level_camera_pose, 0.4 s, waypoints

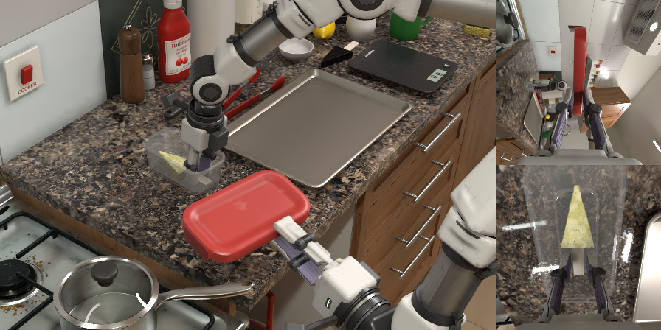R -71 946 1262, -10 99 9, 65 0 76, 25. L 67 706 809, -63 -19 75, 12 -98 -15, 15. Camera 971, 1 59 81, 100 -2 0
R482737565490599509565500576025 L517676452437481575512402485015

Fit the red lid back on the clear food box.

R484717565480596518566500576025 L517676452437481575512402485000
